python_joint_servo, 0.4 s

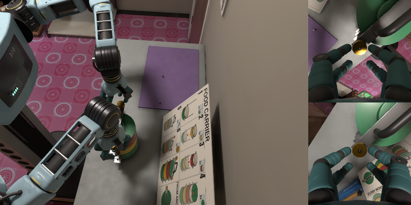R joints 87 46 -78 105 -90 100 -166, 464 -171 199, 0 0 -100, 71 71 0, 30, tips 18 -23 131, 19 23 131, -19 23 131, -19 -23 131. L joints 103 20 -97 96 -78 86 -60, 439 16 200, 0 0 -100, -70 -71 0, 30, tips 19 23 131, 19 -23 131, -19 -23 131, -19 22 130. Torso joints 689. Base. Camera 617 -453 916, -5 55 -83, 100 9 0
right.servo_j([1.510, 0.795, -1.365, 1.827, -1.572, 1.738, -2.900])
right.gripper.move(0.030)
right.move_thumb(0.018, -0.023, 0.131)
right.move_index(0.019, 0.023, 0.131)
right.move_middle(-0.019, 0.023, 0.131)
right.move_ring(-0.019, -0.023, 0.131)
left.servo_j([1.803, 0.346, -1.694, 1.677, -1.361, 1.506, -1.042])
left.gripper.move(0.030)
left.move_thumb(0.019, 0.023, 0.131)
left.move_index(0.019, -0.023, 0.131)
left.move_middle(-0.019, -0.023, 0.131)
left.move_ring(-0.019, 0.022, 0.130)
torso.move(0.689)
base.move(0.000, 0.000, 0.000)

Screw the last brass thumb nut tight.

right.servo_j([1.511, 0.796, -1.364, 1.830, -1.572, 1.738, -2.900])
right.gripper.move(0.020)
right.move_thumb(0.018, -0.018, 0.131)
right.move_index(0.019, 0.018, 0.131)
right.move_middle(-0.019, 0.018, 0.131)
right.move_ring(-0.019, -0.019, 0.131)
left.servo_j([1.802, 0.344, -1.696, 1.674, -1.360, 1.506, -1.024])
left.gripper.move(0.009)
left.move_thumb(0.019, 0.019, 0.131)
left.move_index(0.019, -0.017, 0.130)
left.move_middle(-0.019, -0.018, 0.131)
left.move_ring(-0.019, 0.018, 0.130)
